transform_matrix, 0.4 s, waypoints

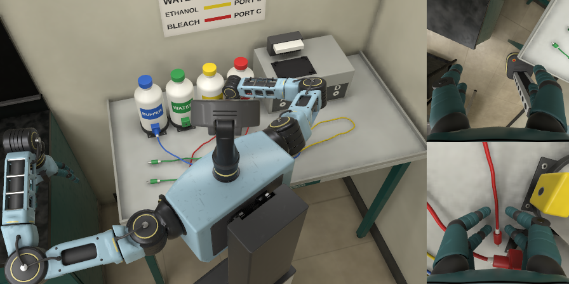R 444 -349 23, 0 0 -100, 98 -21 0, 23, tips 19 -19 131, 19 20 131, -19 20 131, -19 -19 131. L 409 366 316, 0 0 -100, 0 -100 0, 112, tips 19 66 131, 19 -66 131, -19 -66 131, -19 66 131. Base. Camera -389 349 1325, 50 -35 -79, -62 -79 -4
right matrix: 0.213 0.977 0.001 0.444 0.977 -0.213 0.001 -0.349 0.002 0.001 -1.000 0.023; gripper: 0.023; thumb: 0.019 -0.019 0.131; index: 0.019 0.020 0.131; middle: -0.019 0.020 0.131; ring: -0.019 -0.019 0.131
left matrix: 1.000 0.000 -0.002 0.409 0.000 -1.000 0.001 0.366 -0.002 -0.001 -1.000 0.316; gripper: 0.112; thumb: 0.019 0.066 0.131; index: 0.019 -0.066 0.131; middle: -0.019 -0.066 0.131; ring: -0.019 0.066 0.131
base: 0.000 0.000 0.000

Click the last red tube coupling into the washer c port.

right matrix: 0.204 0.979 -0.002 0.444 0.979 -0.204 0.003 -0.349 0.003 -0.002 -1.000 0.013; gripper: 0.009; thumb: 0.019 -0.011 0.131; index: 0.019 0.012 0.131; middle: -0.019 0.014 0.131; ring: -0.019 -0.012 0.131
